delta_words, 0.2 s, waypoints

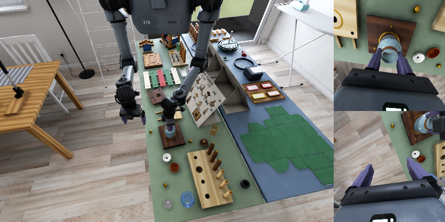R -198 686 481, 0 100 0, 100 0 -8, 94. L -11 837 545, 0 100 0, 19 0 -98, 43. Base. Camera 974, -3 78 62, 100 3 0

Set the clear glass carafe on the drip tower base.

R right 0 L down 6 away 1 tipaway 0 close 10 B500500500
